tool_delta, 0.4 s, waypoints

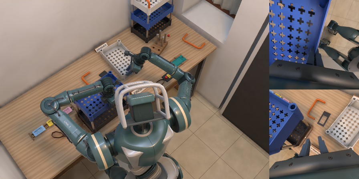R -29 1403 1048, -49 87 2, 4 -1 100, 27. L -128 1398 808, 0 100 0, 67 0 -75, 3. Base. Camera 2317, 1 84 55, 100 -1 0

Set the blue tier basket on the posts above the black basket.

L500499525501501500497 B500500500
